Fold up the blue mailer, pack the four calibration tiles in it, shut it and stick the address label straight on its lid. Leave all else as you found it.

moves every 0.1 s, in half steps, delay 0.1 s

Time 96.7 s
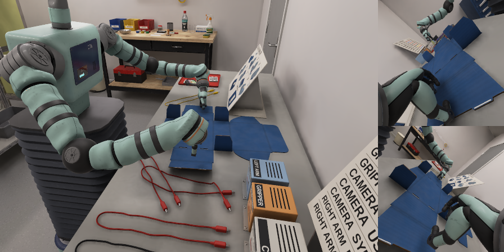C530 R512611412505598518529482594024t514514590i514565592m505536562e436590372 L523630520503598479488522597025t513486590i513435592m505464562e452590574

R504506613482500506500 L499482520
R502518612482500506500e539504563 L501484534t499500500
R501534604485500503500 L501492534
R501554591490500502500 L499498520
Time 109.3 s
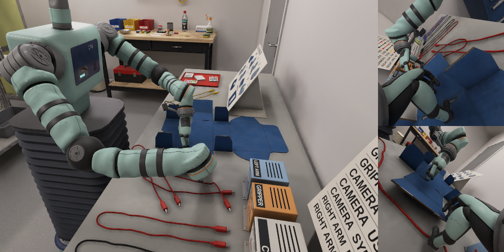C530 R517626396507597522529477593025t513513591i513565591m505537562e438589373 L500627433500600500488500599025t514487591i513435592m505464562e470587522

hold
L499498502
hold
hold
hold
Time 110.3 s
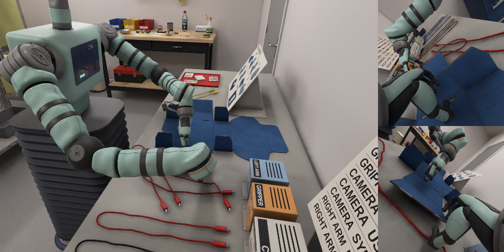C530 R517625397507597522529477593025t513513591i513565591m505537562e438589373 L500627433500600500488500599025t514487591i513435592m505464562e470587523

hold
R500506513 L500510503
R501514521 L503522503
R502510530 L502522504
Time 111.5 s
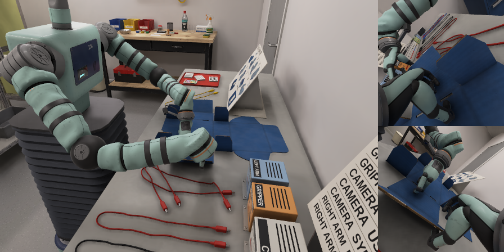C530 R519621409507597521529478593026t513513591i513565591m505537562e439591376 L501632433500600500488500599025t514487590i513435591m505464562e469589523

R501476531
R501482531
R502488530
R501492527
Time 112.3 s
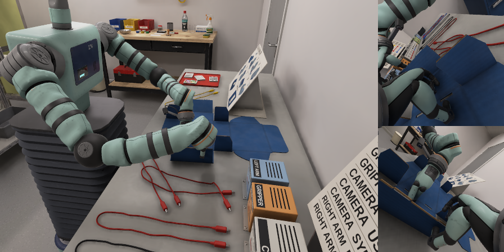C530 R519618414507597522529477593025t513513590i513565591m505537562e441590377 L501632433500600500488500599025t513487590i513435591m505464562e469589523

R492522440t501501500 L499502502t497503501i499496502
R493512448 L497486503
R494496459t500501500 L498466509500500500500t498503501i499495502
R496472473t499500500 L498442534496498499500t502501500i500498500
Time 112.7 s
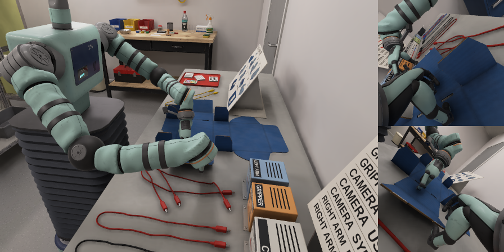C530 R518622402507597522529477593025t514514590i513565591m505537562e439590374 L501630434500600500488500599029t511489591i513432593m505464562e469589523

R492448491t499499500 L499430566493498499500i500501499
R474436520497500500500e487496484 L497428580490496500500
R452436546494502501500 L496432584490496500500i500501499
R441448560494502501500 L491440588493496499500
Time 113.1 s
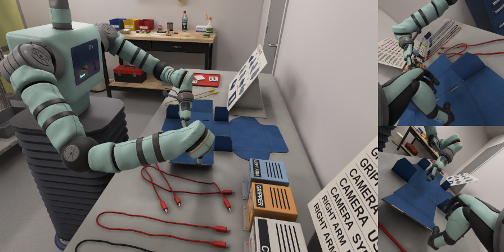C530 R514611402507598520530479593025t513513590i513565591m505537562e437588370 L501616447501600494486506599029t513490591i513432592m505464562e471586536

R437460565496502502500 L486450591494496501500e484492587
R435474571497502500500 L483454594494498501500e475492588
R434484575497502497500 L484458593494498501500
R433490577497502497500 L485466576494498501500
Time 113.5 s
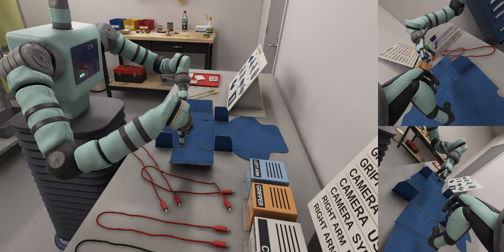C530 R501604416508598516532482593025t513513590i513565591m505537562e429590365 L498605466503599489483512598029t513490591i513432592m505464562e468584556

R433492577497500497500e484522507 L489476552496498502500
R431492576497500497500e490522512 L494486526
R435494571496502499500e494518513
R450494555 L500498500500500500500
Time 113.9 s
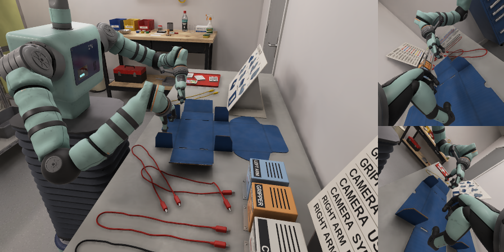C530 R487603433511599512532485593025t513513590i513565591m505537562e425595366 L496601475503599486482514597029t513490591i513432592m505464562e464582567

R466494536500500500500
R481496521
R491498508
hold
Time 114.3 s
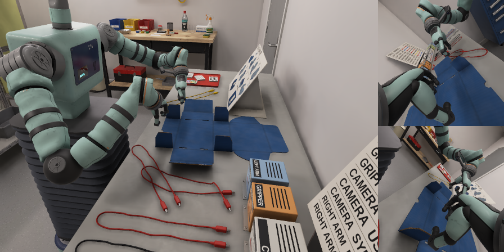C530 R481602440511599511533486593025t513513590i513565591m505537562e425596368 L497601475503599486482514597029t513490591i513432592m505464562e463582567

hold
L497496500
R499496502
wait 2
R498498499
L498498499
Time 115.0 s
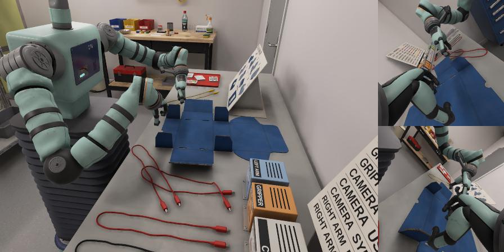C530 R480602440511599511533486593025t513513590i513565591m505537562e425596368 L497601475503599486482514597029t513490591i513432592m505464562e463582567

hold
R497498500
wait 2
Li500499501m500500501
Lt501503506i500495508m499499510
Lt502510511i502487512m499492527
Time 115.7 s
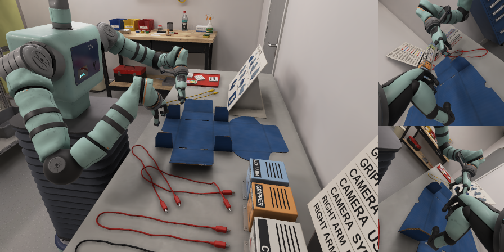C530 R480602440511599511533486593025t513513590i513565591m505537562e425596368 L497601475503599486482514597029t513490591i513432592m505464562e464582567

Lt500517512i504484511m498468540
Lt500517507i504488505m499450532
Lt500512501i503495501m499461516
Lt499505499i502497499m500476501
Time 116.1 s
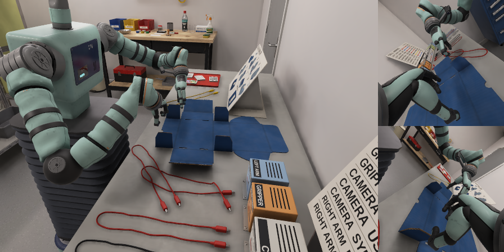C530 R480602440511599511533486593025t513513590i513565591m505537562e425596368 L497601475503599486482514597068t514506604i516414605m504437603e464582567

Lm500489499
hold
Li500499500
hold
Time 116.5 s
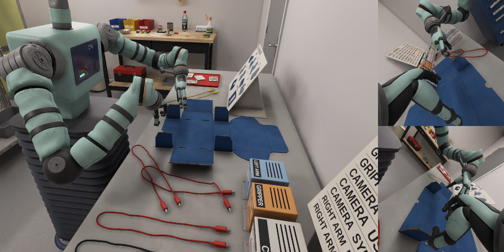C530 R480602440511599511533486593025t513513590i513565591m505537562e425596368 L497601475503599486482514597081t513510603i518411604m503411605e464582567

Rt500500501i500501502m500500501
Rt502496507i500506508m499501510
Rt501489512i501514513m499508527
Rt500481512i503518511m498532540
Rt499482507i504513505m499550532
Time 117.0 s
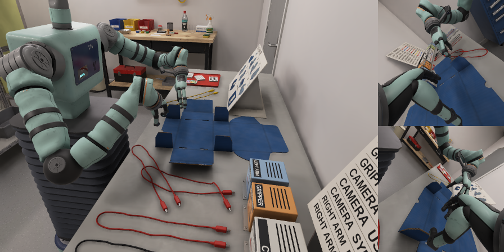C530 R480602440511599511533486593033t514509597i513573600m504537574e425596368 L497601475503599486482514597081t513511603i518411604m503411605e464582567

Ri502508499m499545515
Rt499494499i502503499
hold
hold
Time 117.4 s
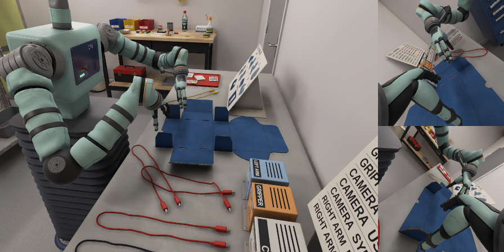C530 R480602440511599511533486593081t513491604i516585605m503587606e425596368 L497601475503599486482514597081t513511603i518411604m503411605e464582567

Rm500501500
hold
R495500496497498497500t500505501i500496500m500494500 L506498492503502500500t500498501i500502501m500502500
R488506490489492494500t500511501i500490500m500488500 L522502479504504501500
R483520486488490493500t500513501i500491500m500488500 L541504461509508502500
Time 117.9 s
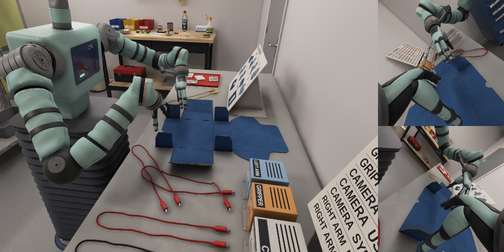C530 R480603439512599510532487594081t513491604i517585606m503588605e424596367 L497601475502599487482513598081t513510603i518411604m503411605e464581566

R484538487489492494500t500512500i500494499m500488500 L562508445514510501500
R490548490493496497500t500511500i500493499m500488500 L566522440516510500500
R494552495t500512500i500490500m500488500e469532516 L557544446513508500500
R494546501t500512500i500489500m500488500e471532520 L539566462508506499500
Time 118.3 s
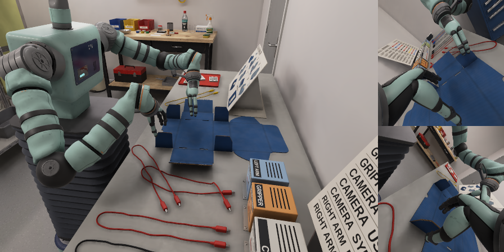C530 R478610436515599503526493596055t513506605i517574606m503572605e420599367 L510605464500600496489504599081t513509604i518413605m503412605e473578551

R496534502t500511500i501489500m500488500 L517584485
R497518503t500509500m500495500 L503584500
Rt500503500i500494500m500496500 L497564503
Rt500503500i500496500m500498500 L497544500
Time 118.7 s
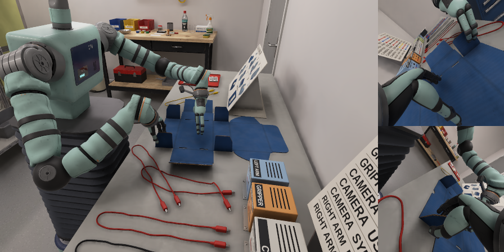C530 R477619436515599503526493596029t513519605i518561606m503559605e415604370 L515622459499600500492500600081t513508604i518413605m503412605e472583541

Rt501507498i500494498m500496499 L499530502
Rt500502500i500498500m500499500 L499522502
L497518503
L499520502
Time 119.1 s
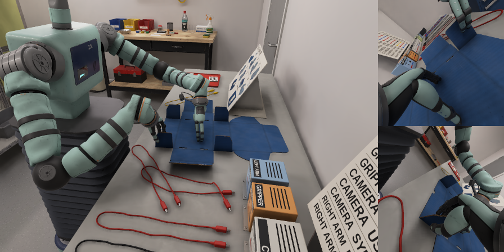C530 R477619436515599503526493596019t513524604i518555605m503556605e415604370 L515628459500600499492501600081t513509604i518413605m504413604e470587540

hold
Lm500500502
hold
hold
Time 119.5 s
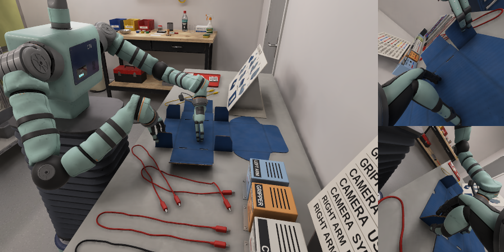C530 R477619436515599503526493596022t513522605i518556606m503557605e415604370 L515629459501600498492502600081t513510603i518413605m504413604e470587540

Lm500499503
Lt500498501
R504498498 Lt500497501
hold
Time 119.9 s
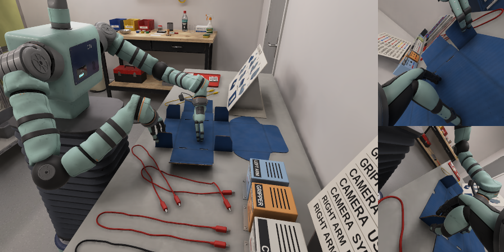C530 R477619436516599503526493596022t513522605i518556606m503557605e415604370 L515628459501600497492503600081t513510604i518413605m504413605e470587540

hold
Lm499498502
hold
Lt500497501
R500498503 Lm499498501
R501498506t500503500i500496500m500497500
Rt500505500i500494500m500495500
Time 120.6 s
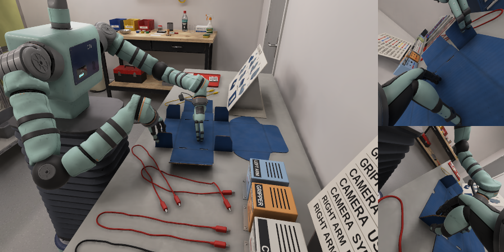C530 R477619437516599503526493596022t513522605i518556606m503557605e415604370 L515628459501600497492503600081t513509604i518413605m504413606e470587540

Rt500505500i500494500m500495500 Lt499497501
Rt500505500i500493500m500495500
Rt500505500i500493500m500495500
Rt500505500i500493500m500495500 Lm498498501
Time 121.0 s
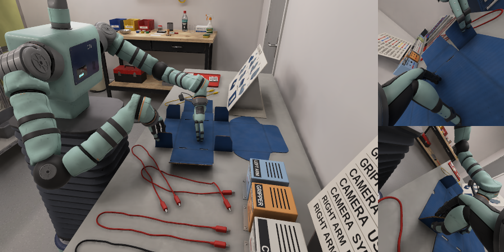C530 R477619437516599503526493596011t513527605i518550606m503551605e415604370 L515628459501600497492503600081t513509604i518413605m504413606e470587540

Rt500505500i500494499m500495500
Rt500505500m500495500 L499520502m498498500
R503498500t500502499m500499499
R508494499500498503500t501512495i499492497m500497498
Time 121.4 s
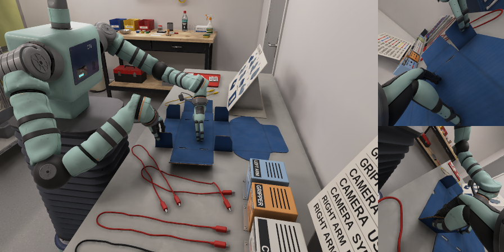C530 R477619437516599503526493596001t513531605i518543606m503546606e415604370 L515628459501600497492503600081t512509604i518413605m503413605e470587540

R515488497502498504500t502522490i498486494m500494496 Lm499498501
R522482498502498507500t503527486i498482491m501492495 Lt500497501
R529478495501496508500t503525487
R538480495502496510500m501491496 Lt501497501
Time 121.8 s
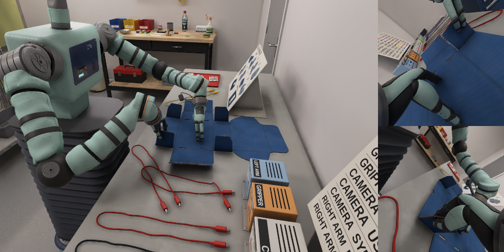C530 R480616437511599504525493597000t513533604i519542605m504545605e421600370 L515628459501600498492503600081t512509604i518413605m503412605e470587540

R545480495504496511500i498482491m500492496
R551486495504494511500t503525488i498482491e547478515 Lm501500502
R553494494501494511500e545482521 Lt501498500m502500502
R553504494501496511500
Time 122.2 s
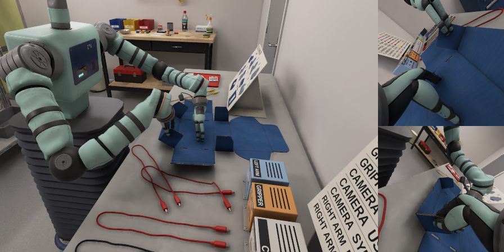C530 R488613436504600507522492597000t513533604i518542605m504545605e429596371 L515628459501600498491502600081t512508604i518413605m501411605e470587540

R551512495501496511500 Lt502499500
R543520494502496510500 Lm503501501
R537524496502496507500 Lm503502502
R527524496501498506500 Lt502499501
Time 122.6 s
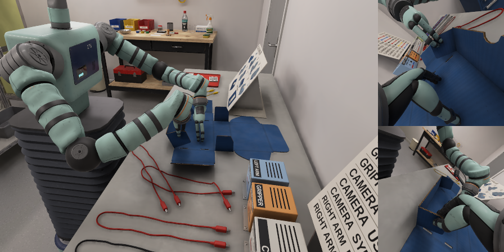C530 R498614435494599509519493598000t513534604i518543606m504545605e438592375 L515628459501600498491502600081t512508604i518413605m502411605e470587540

R518522497499498504500t502518492i498486494m500494497
R510516498t501506498i499495498m500498499 Lm503503501
Rt500499500i499500500m500501500
Rt500498500i499501500 Lt501500500
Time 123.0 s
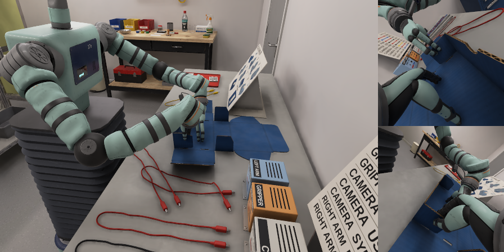C530 R502617435490599509518493598000t513534604i519543606m504546605e441591378 L515628459501600497491503600081t513508604i518413605m503411605e470587540

R498504499500500500500t500498500i500501500m500502500
Rt500498500i500502500m500503500 Lm503503502
Rt500495500i500509500m500506500 Lm503503502
Rt500495500i500508499m500504500
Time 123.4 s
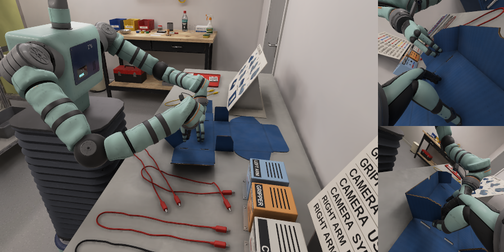C530 R502618435490599509518493598003t513531604i518545606m504548605e440592378 L515628459501600498491502600081t513509604i518413605m503412605e470587540

Rt500497500i500506499 Lm503504502
Rm500501500
R503500500t500497500i500503500m500503500
R518500497498502496500t500495500i500504500m500505500
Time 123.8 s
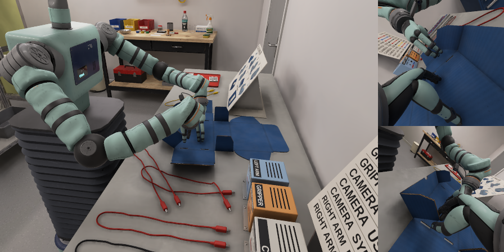C530 R502618435491599509518493598013t513527604i518553605m504552605e440592378 L516628459501600498491503600081t513509604i518413605m503412605e470587540

R538498497498504490500
R561498495497504487500 Lt500498500m503505502
R579498494497506485500
R585498494495508481500
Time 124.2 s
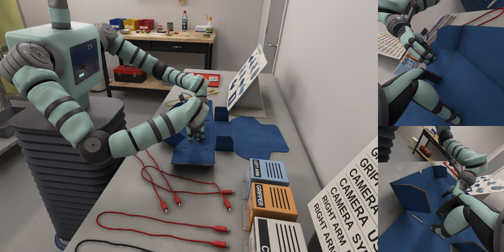C530 R512618433498600507520493598022t513522604i518556605m504557605e446589384 L515628459501600498491502600081t513509604i518413605m503412605e470587540

R586498492495508478500
R586498492496508479500
R585498494495508481500 Lm503506502
R566498494495506483500
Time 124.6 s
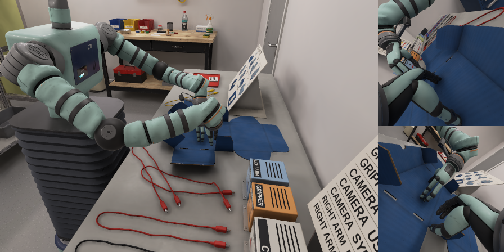C530 R529619432510599505523493597022t513522604i518557605m504557605e452584390 L516628459501600498491503600081t513509603i518413605m503411605e470587540

R544498497497504487500 Lt500497500
R522498498498504493500 Lt500496500
R508498499
Lt500495501m502507503
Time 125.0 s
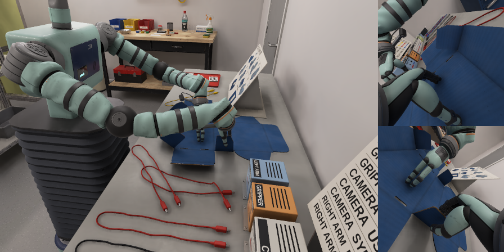C530 R540619431518598502526493596022t513522604i518557605m504557605e457579396 L516628459501600498491502600081t513509603i518413605m504411605e470587540

Lt500495501
Lm502508502
hold
Lt500495501m503509502
hold
R498500499
Lt499495501
